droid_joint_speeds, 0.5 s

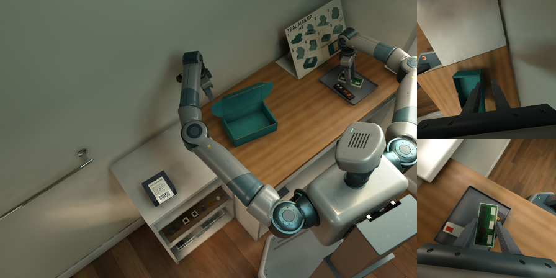R joints 94 55 -101 68 -91 100 -19, 616 -574 92, -26 -17 -95, -53 85 -1, 55. L joints 99 21 -86 51 -77 95 -58, 780 167 241, -1 -21 -98, 100 0 -1, 30. Torso joints 690. Base. Camera -189 553 1455, 52 -18 -84, -45 -89 -9

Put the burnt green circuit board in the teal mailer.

[0.11, -0.10, 0.00, 0.83, -0.20, -0.10, -0.72, 0.63, 0.00, 0.00, 0.00, 0.01, 0.00, 0.00, 0.01, 0.77, 0.003, 0.000, 0.000, 0.000]
